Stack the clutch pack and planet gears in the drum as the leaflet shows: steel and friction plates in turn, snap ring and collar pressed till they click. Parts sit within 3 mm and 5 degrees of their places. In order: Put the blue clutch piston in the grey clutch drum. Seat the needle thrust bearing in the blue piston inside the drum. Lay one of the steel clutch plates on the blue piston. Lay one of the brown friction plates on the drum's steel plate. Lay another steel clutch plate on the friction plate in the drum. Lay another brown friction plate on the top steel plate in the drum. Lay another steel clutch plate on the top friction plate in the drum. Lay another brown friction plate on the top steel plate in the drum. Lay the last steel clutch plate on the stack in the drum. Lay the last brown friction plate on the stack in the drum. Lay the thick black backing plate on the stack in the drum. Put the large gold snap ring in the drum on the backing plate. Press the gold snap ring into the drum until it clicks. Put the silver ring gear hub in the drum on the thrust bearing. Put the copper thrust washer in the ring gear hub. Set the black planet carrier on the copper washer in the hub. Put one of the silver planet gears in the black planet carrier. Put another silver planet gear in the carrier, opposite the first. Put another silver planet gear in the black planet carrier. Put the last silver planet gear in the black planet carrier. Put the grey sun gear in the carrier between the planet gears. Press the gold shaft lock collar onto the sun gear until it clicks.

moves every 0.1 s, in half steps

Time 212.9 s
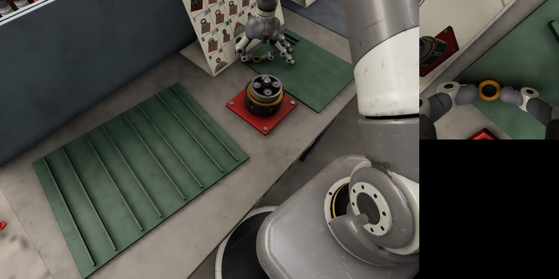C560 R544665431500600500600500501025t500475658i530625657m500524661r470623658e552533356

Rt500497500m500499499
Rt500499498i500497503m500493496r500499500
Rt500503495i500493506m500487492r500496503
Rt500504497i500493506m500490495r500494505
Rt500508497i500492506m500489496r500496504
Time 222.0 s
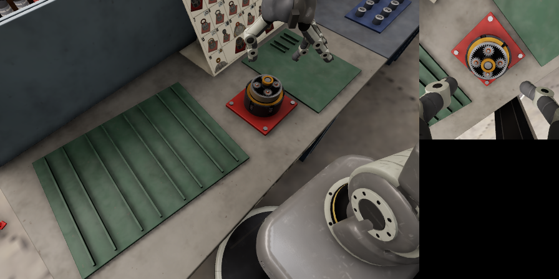C560 R543614379500600500600500500090t500442676i530623658m500555678r470624657e561490299

hold
Ri500502498
hold
hold
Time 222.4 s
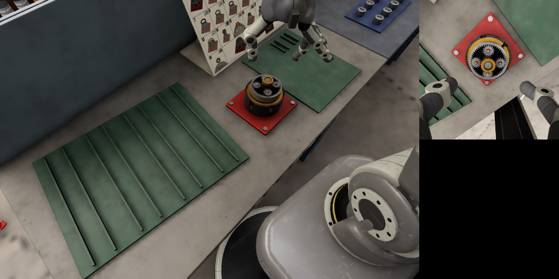C560 R543614379500600500600500500090t500442676i530623659m500555678r470624657e561490299

hold
Ri500503497
done
